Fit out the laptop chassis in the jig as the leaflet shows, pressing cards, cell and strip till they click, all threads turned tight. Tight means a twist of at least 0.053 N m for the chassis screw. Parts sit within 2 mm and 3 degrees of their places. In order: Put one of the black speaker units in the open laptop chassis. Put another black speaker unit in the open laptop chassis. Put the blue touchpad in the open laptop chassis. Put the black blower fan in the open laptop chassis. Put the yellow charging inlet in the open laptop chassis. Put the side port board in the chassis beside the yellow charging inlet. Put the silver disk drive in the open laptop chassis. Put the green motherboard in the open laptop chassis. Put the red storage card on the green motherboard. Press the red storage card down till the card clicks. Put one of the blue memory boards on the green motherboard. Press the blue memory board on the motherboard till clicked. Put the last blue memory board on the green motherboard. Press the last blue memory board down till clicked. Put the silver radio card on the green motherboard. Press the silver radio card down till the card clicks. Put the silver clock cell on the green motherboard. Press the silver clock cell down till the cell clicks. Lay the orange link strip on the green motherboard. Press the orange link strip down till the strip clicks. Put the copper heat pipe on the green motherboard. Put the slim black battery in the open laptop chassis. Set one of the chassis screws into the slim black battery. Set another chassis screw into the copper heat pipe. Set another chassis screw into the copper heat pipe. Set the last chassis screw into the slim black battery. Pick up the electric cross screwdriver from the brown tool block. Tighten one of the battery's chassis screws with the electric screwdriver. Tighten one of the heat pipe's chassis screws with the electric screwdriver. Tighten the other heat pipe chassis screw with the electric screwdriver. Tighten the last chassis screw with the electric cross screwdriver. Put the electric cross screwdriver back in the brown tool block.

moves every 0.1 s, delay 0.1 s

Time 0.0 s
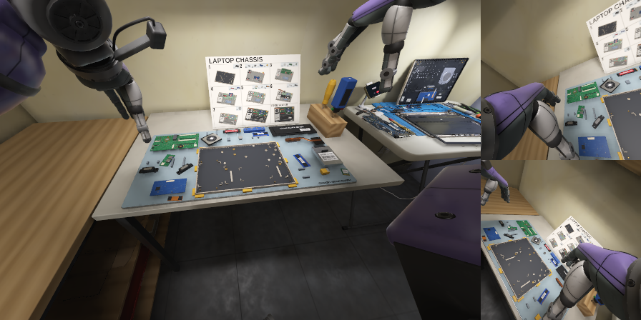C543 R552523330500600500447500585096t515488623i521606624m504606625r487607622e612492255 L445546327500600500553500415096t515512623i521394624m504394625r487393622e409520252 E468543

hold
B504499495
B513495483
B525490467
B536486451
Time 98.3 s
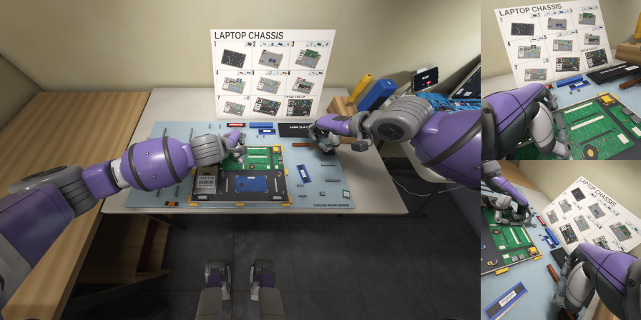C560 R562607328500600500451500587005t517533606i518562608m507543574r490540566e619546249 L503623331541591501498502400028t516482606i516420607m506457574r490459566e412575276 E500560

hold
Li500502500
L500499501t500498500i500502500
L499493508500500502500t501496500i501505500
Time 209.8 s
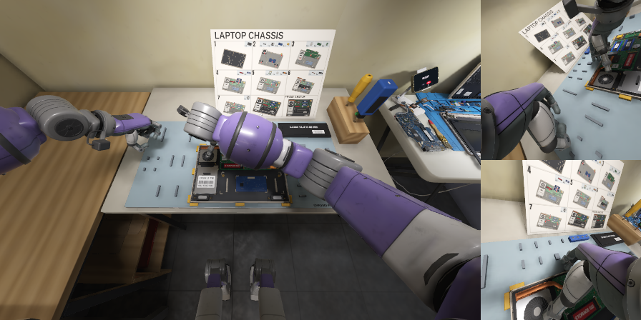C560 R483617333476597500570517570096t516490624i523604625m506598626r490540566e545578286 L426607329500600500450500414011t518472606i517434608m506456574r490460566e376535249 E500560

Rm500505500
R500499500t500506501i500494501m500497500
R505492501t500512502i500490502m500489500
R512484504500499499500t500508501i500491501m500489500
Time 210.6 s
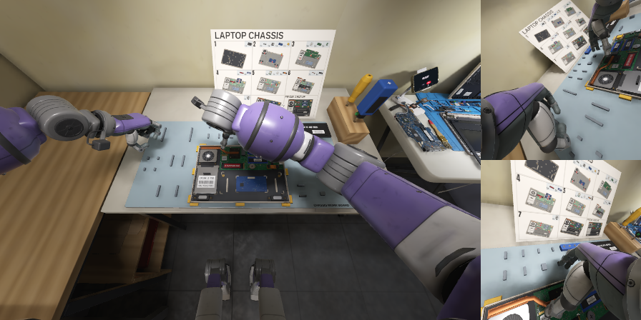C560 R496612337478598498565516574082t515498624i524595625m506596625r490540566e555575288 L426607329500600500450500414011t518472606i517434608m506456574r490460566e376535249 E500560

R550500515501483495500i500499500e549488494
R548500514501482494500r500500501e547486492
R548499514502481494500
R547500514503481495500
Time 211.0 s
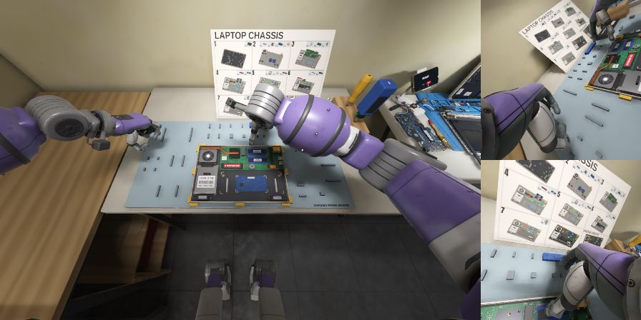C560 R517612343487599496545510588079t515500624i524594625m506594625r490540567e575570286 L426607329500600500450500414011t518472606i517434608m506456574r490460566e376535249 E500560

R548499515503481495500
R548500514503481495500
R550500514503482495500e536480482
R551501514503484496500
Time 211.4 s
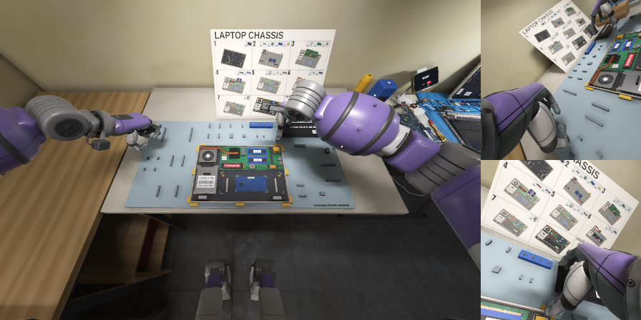C560 R537611349496600497519504598079t515500624i524594625m506594625r490540567e592564279 L426607329500600500450500414011t518472606i517434608m506456574r490460566e375535249 E500560

R550501515503487498500
R551504514503490498500
R539510511502494499500
R526515507
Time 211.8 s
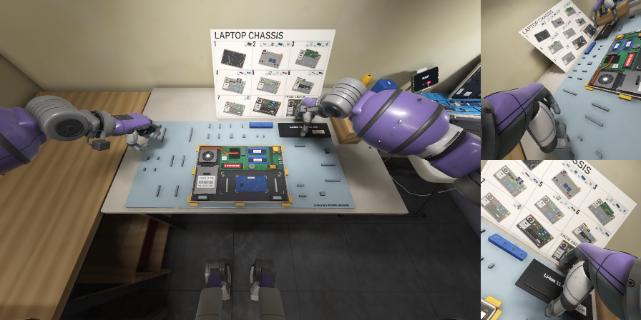C560 R558612355500600501502499600079t515500624i524594625m506594625r490540567e604557272 L426607329500600500450500414011t518472606i517434608m506456574r490460566e376535249 E500560

R512512504500499500500
R504506501
R500502500
hold
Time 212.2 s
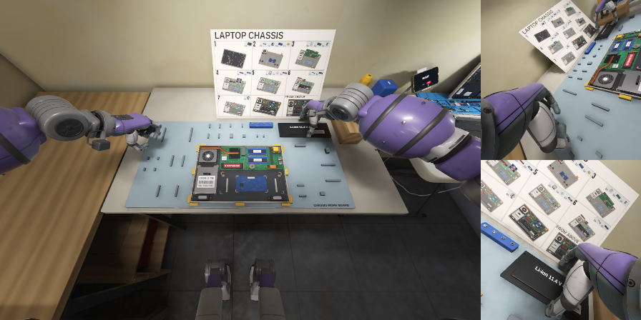C560 R563617356500600501500499600079t515500624i524594625m506594625r490540567e605557270 L426607329500600500450500414011t518472606i517434608m506456574r490460566e376535249 E500560

hold
hold
R499507500
R499514500500500499500
R500515499
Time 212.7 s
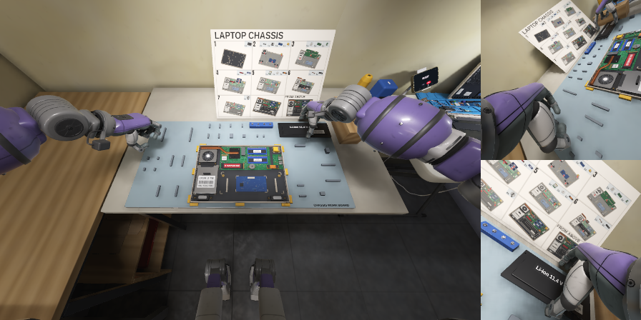C560 R563619356500600501501499600079t515500624i524594625m506594625r490540567e605558270 L426607329500600500450500414011t518472606i517434608m506456574r490460566e376535249 E500560

R500511500
R500506500
hold
hold
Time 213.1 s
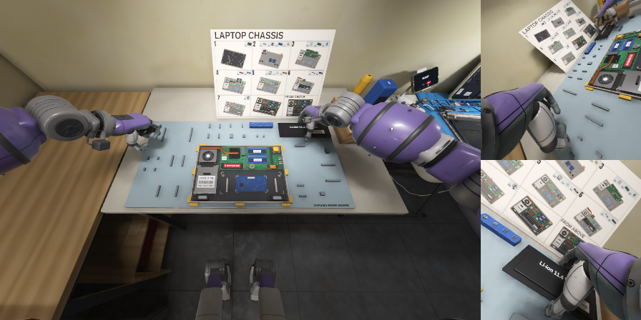C560 R562622356501600501501499600079t515500624i524594625m506594625r490540567e603560270 L426607329500600500450500414011t518472606i517434608m506456574r490460566e376535249 E500560

hold
Rt500506500i500495500m500495500
Rt500511500i500489500m500489500
Rt500504500i500499500m500498500r500500499
Rt500511500i500496500m500495499r500500497
Rt500519499i499492500m500492499
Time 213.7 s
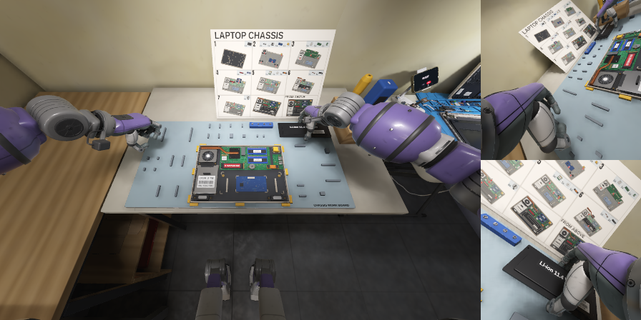C560 R562622356501600501501499600069t515505624i524589626m506589626r490540566e603560270 L426607329500600500450500414011t518472606i517434608m506456574r490460566e376535249 E500560

Rt501524498i499489500m500489498r500500497
Rm500489499r500500497
Rt501524498i499487500m500487499r500500497
Rr500500497
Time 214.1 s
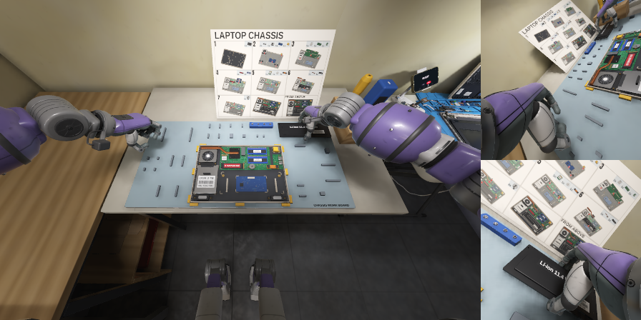C560 R562622356501600501501499600067t515507624i524588625m506588625r490540562e604560270 L426607329500600500450500414011t518472606i517434608m506456574r490460566e376535249 E500560

Rr500500497
hold
R500496500t501525497r500501497
R500488500e504492501
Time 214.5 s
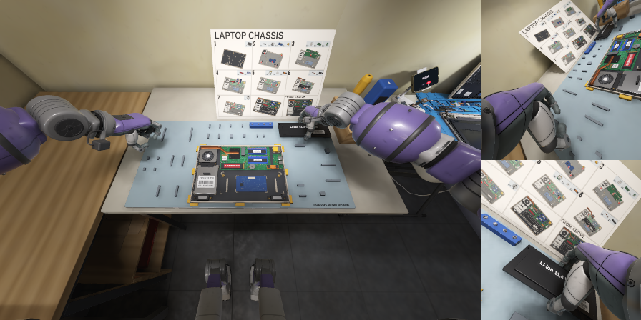C560 R562622356501600501501499600066t515506624i524588626m506588625r490540559e604560270 L426607329500600500450500414011t518472606i517434608m506456574r490460566e376535249 E500560

R496479496e506489500
R488474488r499501499
R477477477
R468486467
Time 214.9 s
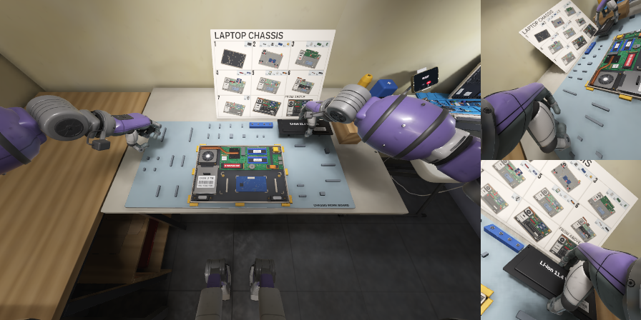C560 R559614353501600501501499600066t515507624i524588626m506588626r490542557e605557269 L426607329500600500450500414011t518472606i517434608m506456574r490460566e375535249 E500560

R462495461
R460500459
R459502459e493512501
R460502460e490514503
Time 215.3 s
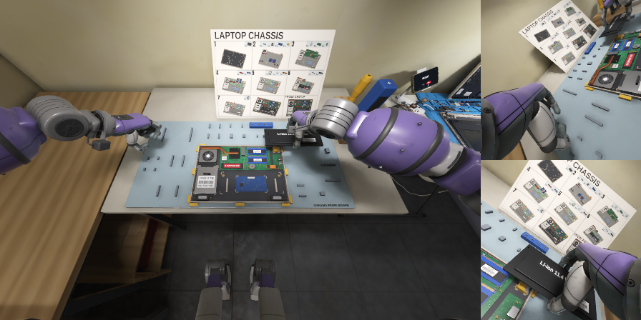C560 R544612337501600502501498600066t515507624i524588626m506588626r489542556e605559267 L426607329500600500450500414011t518472606i517434608m506456574r490460566e376535249 E500560

R460502459e486517504
R460502459e482520505
R460502459e478522507
R460502460e474524507
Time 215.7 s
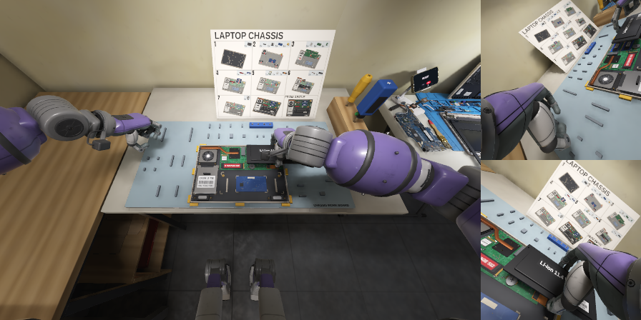C560 R527613320501600502501498600066t515507624i524588626m506588626r489542556e600566269 L426607329500600500450500414011t518472606i517434608m506456574r490460566e376535249 E500560

R462503461e471525506
R464506463e469524504
R472511470e474521501
R481515481
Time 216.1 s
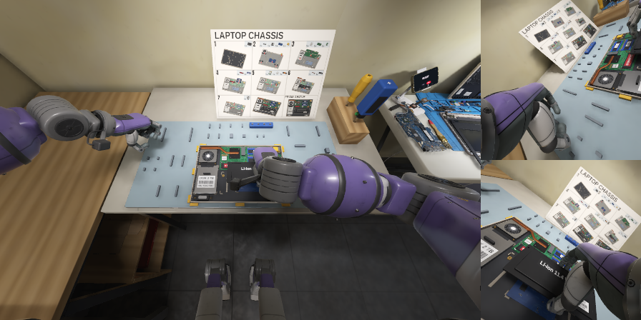C560 R512615304501600501501499600066t515507624i524588626m506588626r489542556e588576271 L426607329500600500450500414011t518472606i517434608m506456574r490460566e376535249 E500560

R491514491
R497507497499500501500
R499503499
hold
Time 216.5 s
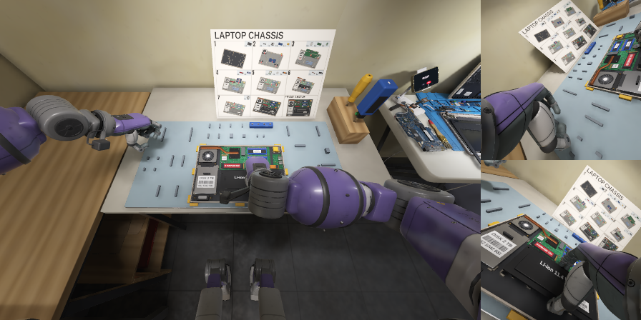C560 R508620300500600501501499600066t515507624i524588626m506588626r489542556e583581270 L426607329500600500450500414011t518472606i517434608m506456574r490460566e376535249 E500560

hold
hold
R501500500501500499500
R501501500502500498500
R500501500501500498500
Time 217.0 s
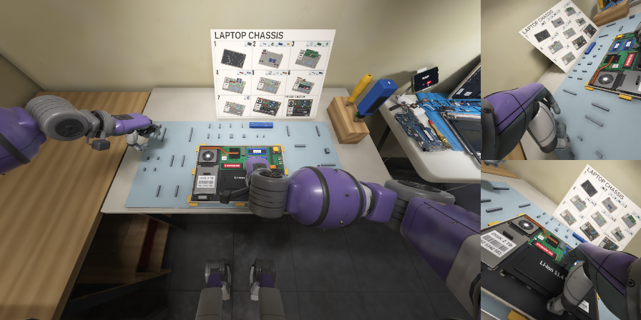C560 R508620301500600501501499600066t515507624i524588626m506588626r489542556e583581270 L426607329500600500450500414011t518472606i517434608m506456574r490460566e376535249 E500560

R500501500
hold
hold
hold
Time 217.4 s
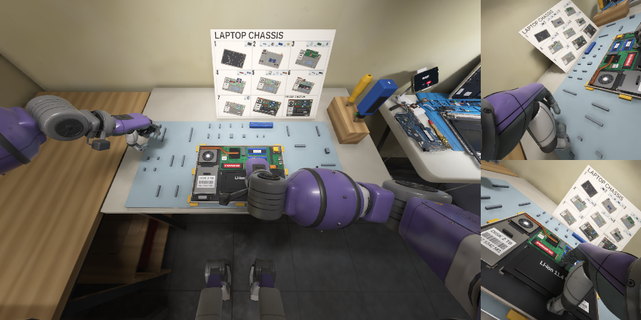C560 R508621301502600502501498600066t515507624i524588626m506588626r489542556e582581270 L426607329500600500450500414011t518472606i517434608m506456574r490460566e376535249 E500560

hold
Rt502524498i500488500m499487498r500501499
R500501499502499500500
R500502499504499500500
R500501499504500500500
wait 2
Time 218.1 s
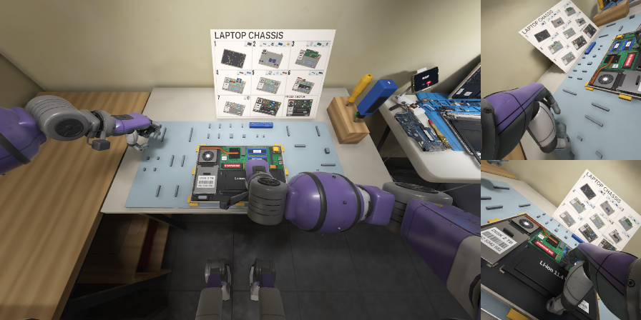C560 R508621301502600506500494600066t516506624i524588626m506588625r489543555e583582269 L426607329500600500450500414011t518472606i517434608m506456574r490460566e376535249 E500560

R500501500t501519499i499491500m500490499
Rt500506500i500497500m500497500
Rt500499500i500501500m500501500
Rt500499500i500501500m500501500
Rt500498500i500502500m500502500
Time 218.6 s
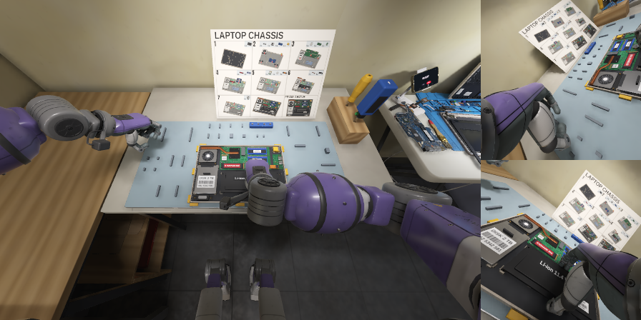C560 R508621301502600506500494600068t516506624i524589626m506589626r489543555e583582269 L426607329500600500450500414011t518472606i517434608m506456574r490460566e376535249 E500560

Rt500498500i500502500m500502500
Rt500498500
Rt500498500m500501500
Rt500498500i500498500
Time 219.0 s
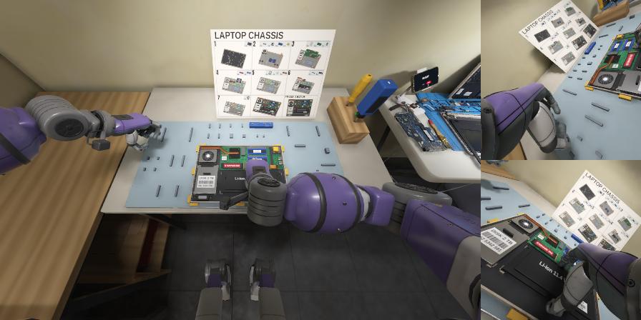C560 R508621301502600506500494600072t516504624i524591626m506591626r489543555e583582269 L426607329500600500450500414011t518472606i517434608m506456574r490460566e376535249 E500560

R500499500t500498500i500498500
R500498500t500498500
R499497500t500498500r500499501
Rt500499500i500501500r500499505
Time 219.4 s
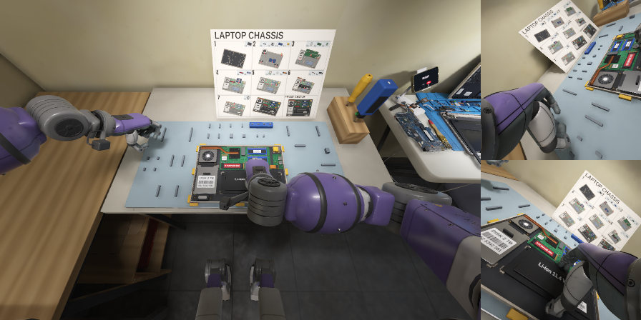C560 R508621300502600506500494600073t516502624i524590626m506591626r489543555e583582269 L426607329500600500450500414011t518472606i517434608m506456574r490460566e376535249 E500560

R500498500t499500500r501497506
Rt499501500r501497507
Rr500499505
Rt500501500r500500504
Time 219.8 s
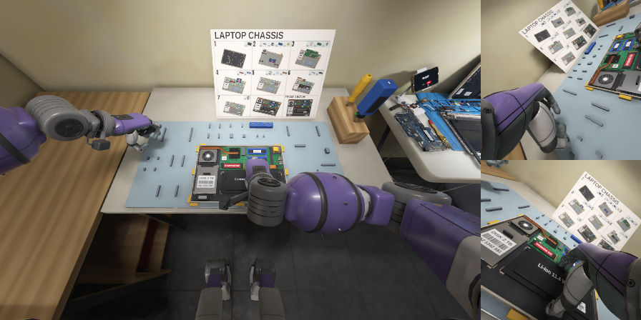C560 R508620300502600506500494600074t515502624i524591626m506591626r490540562e583582269 L426607329500600500450500414011t518472606i517434608m506456574r490460566e376535249 E500560

Rt500499500i499501500
R500497500t500499500r500500502
R500493500
hold
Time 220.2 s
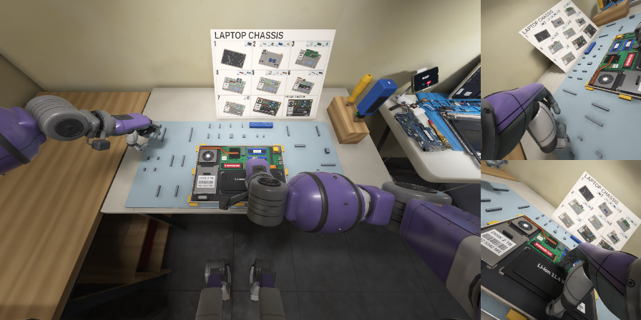C560 R508619300502600506500494600075t515501624i523591626m506591626r490540566e583582269 L426607329500600500450500414011t518472606i517434608m506456574r490460566e376535249 E500560

hold
hold
R506492503500497500500 L511501504t500498500i500503500
R513486506499493500500e520482504 L523503510t500496500i501505500
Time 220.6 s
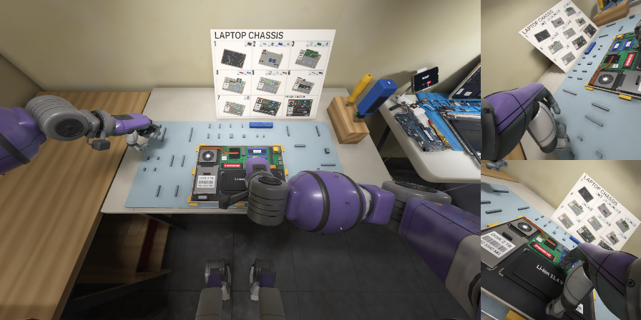C560 R508618300502600506500494600075t515501624i523591626m506591626r490540566e582582270 L426607329500600500450500414011t518472606i517434608m506456574r490460566e376535249 E500560

R523486511498484500500 L538504516
R529490514498476500500 L546505520t500497500e517512537
R532493515497470500500 L551505521499499499500t500500501i499500500
R532494514497467500500 L551505521499498498500t500497498i500505497m500500499r500500499
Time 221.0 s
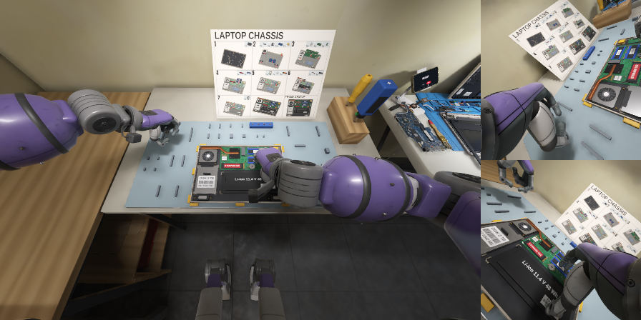C560 R518613305501600505474496597075t515501624i523591626m506591626r490540566e596570269 L443609336500600500450500414005t518468606i518439608m506456574r490460566e380539260 E500560

R533495515497467501500 L553506522499498498500t500501500i500501500m499500500r501500500
R533495515497470501500 L552506522500498498500t500497499i500504499r500500499
R531495515498479501500 L552505522500498498500t501491497i501508497m500500498r500500498e535514536
R526495513499487501500 L552506522499497498500t500499501i500499501m500500501r500500501e538512535
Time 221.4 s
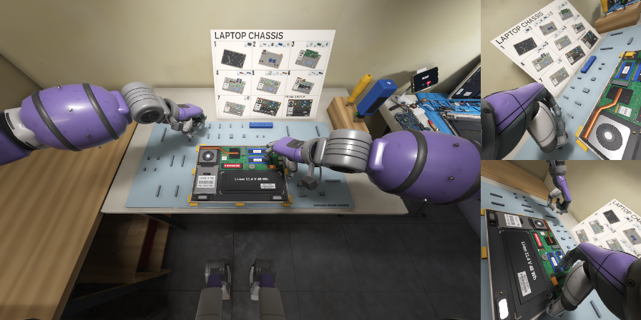C560 R531611311501600501435500576075t515501624i523591626m506591626r490540566e613551261 L464612345504600498452500412002t518466606i518442607m506457574r490460565e392546276 E500560

R516498508 L552505522t500502501r500500501e541512532
R506499503 L552505522500498498500m500500502e543512528
R501500500500500500500 L551505521500498498500e545510525
L551506521500498498500e547509522
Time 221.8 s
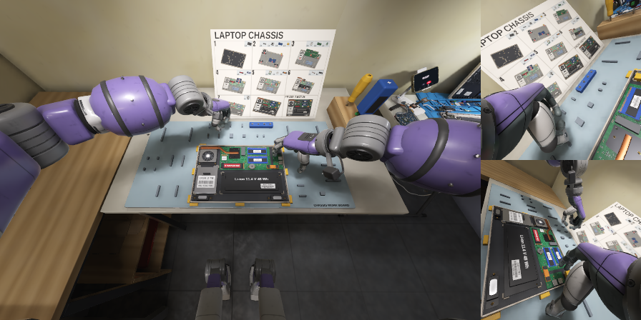C560 R536610313500600500430500571075t515501624i523591626m506591626r490540566e616545258 L487614354506600496455499411002t518466606i518440608m506457574r490460566e409551290 E500560

L551506521e550508519
L549508520500499499500e551507516
L537512516e542507510
L524515510e530507504
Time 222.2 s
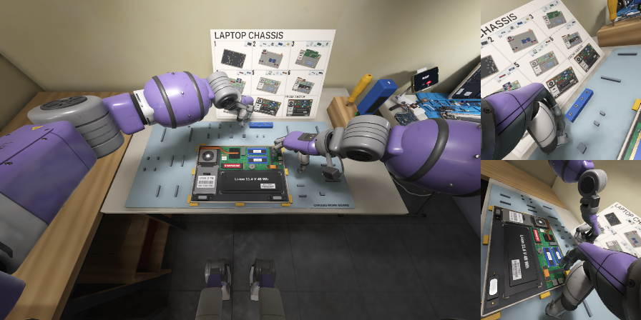C560 R537610313500600500430500571075t515501624i523591626m506591626r490540566e616545258 L507617362508600495457499410003t518466606i518440608m506457574r490460566e430554298 E500560

L510512505
hold
L499502500
hold
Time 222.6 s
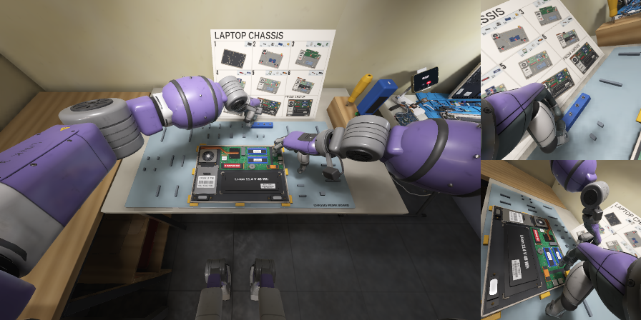C560 R537610313500600500430500571075t515501624i523591626m506591626r490540566e616545258 L512621364508600496457499410003t518466606i518440608m506457574r490460566e439556299 E500560

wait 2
R500499500 L500499500
Re501500501 Le498502501
Re501503502 L500499501e497504502
Re502507501 Le495507504
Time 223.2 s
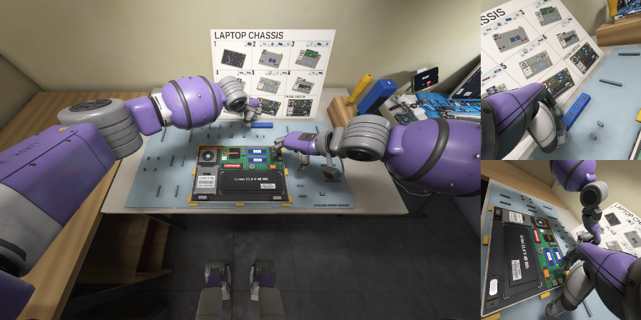C560 R537610313500600500430500571075t515501624i523591626m506591626r490540566e616545258 L511621364508600496457500410003t518466606i518440608m506457574r490460566e438557299 E500560

R500498501e502509501 L500498501e494508504
Re503511501 Le493511504
Re503511501 Le494511505
R500500500e503513501 Le494512505
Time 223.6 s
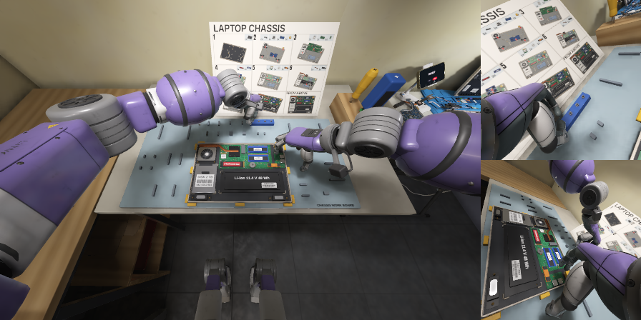C560 R536605309500600500429500571075t515501624i523591626m506591626r490540566e617544254 L511616359508600496458500409003t518466606i518440608m506457574r490460566e436556295 E500560

Re502513501 Le495511505
Re502513501 Le495512505
R500500500e502512501 L500500500e495511505
Re502511501 Le496510504
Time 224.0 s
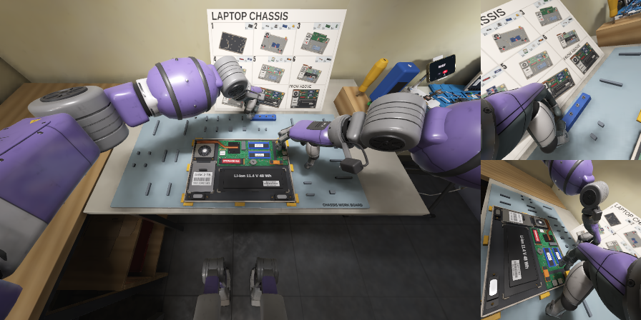C560 R535592309500600500429500570075t515501624i523591626m506591626r490540566e618536256 L509602360508600496458500409003t518466606i518440608m506457574r490460566e433547297 E500560

Re501510501 Le497508503
Re501508501 L500500500e498506502
R500501500 Le499505502
L500501500
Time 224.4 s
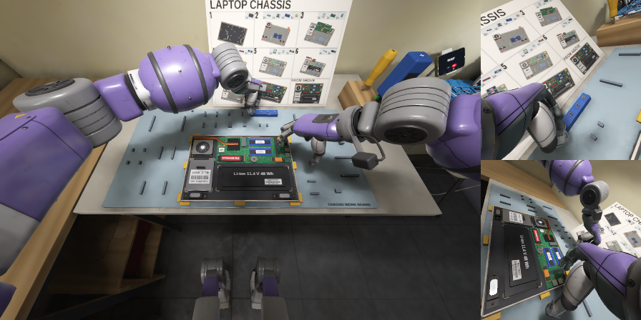C560 R535589305500600500430500571075t515501624i523591626m506591626r490540566e617537251 L510600356508600496457500410003t518466606i518440608m506457574r490460566e430548297 E500560

hold
hold
hold
hold
Le502512497
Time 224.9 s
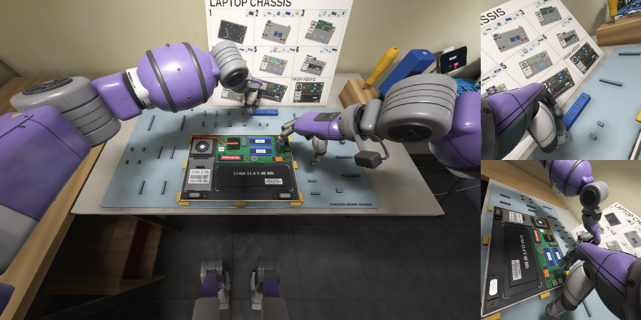C560 R539589306500600500429500570075t515501624i523591626m506591626r490540566e622538253 L513600357508600496458500409003t518466606i518440608m506457574r490460566e435548296 E500560

Le504522494
L500501500e506526492
Le508524492
Le510524491
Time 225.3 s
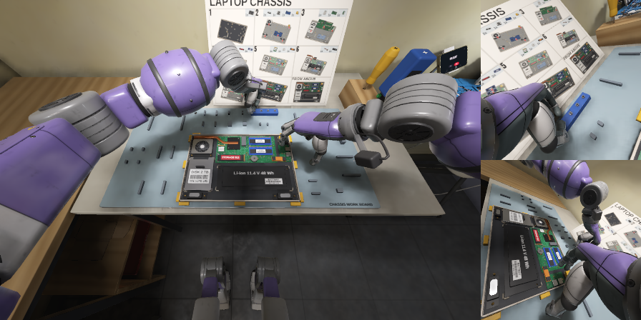C560 R539588306500600500429500570075t515501624i523591626m506591626r490540566e622538253 L514599357508600496458500409003t518466606i518440608m506457574r490460566e436555294 E500560

Le509520492
hold
hold
hold
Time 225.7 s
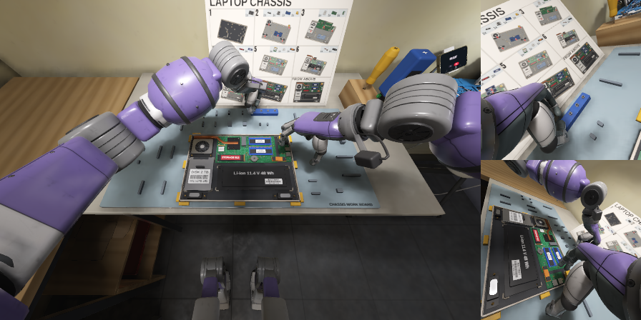C560 R539589306500600500429500570075t515501624i523591626m506591626r490540566e622538253 L513600357508600496458499409003t518466606i518440608m506457574r490460566e440563292 E500560

hold
L500505500501500500500
L501509499
L501510499
L500508500
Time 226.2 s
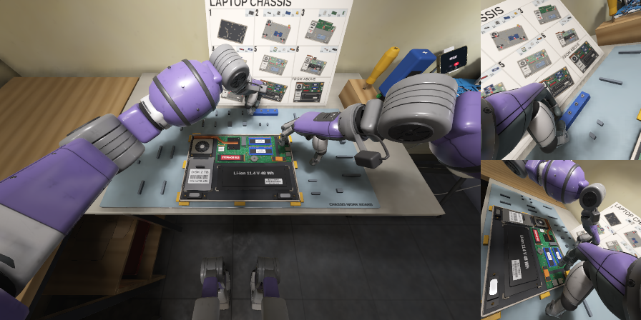C560 R539589306500600500429500570075t515501624i523591626m506591626r490540566e622538253 L514601357508600497458500409003t518466606i518440608m506457574r490460566e440563291 E500560

hold
L500502500
hold
Li499499501
Lt500498501i500502501
Lt500495500i500504500
Li501505500
